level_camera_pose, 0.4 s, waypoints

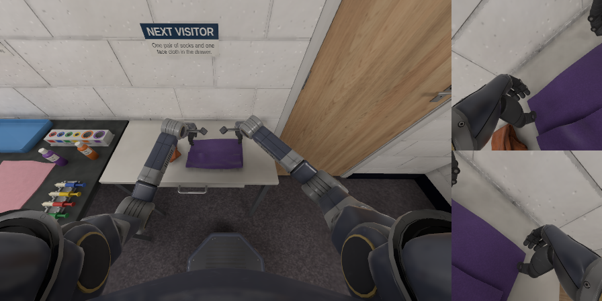R 67 615 508, -1 100 3, -10 -3 99, 40, tips 15 19 125, 21 74 125, 4 75 125, -12 75 122, -28 76 110. L -166 615 497, 0 100 2, -6 2 -100, 40, tips 15 -20 124, 21 -74 125, 4 -75 125, -13 -75 122, -28 -77 109. Base. Head 0 55. Camera 1459, 0 82 57, 100 0 0
R517654377499600503490497599040t500500500i500500500m500500500r500500500l500500500 L458654374500600502494502400040t500500500i500500500m500500500r500500500l500500500 B500500500 E500500

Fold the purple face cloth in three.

R517661377499600503489497599040i500500501 L458661376500600503494503400040m500500501
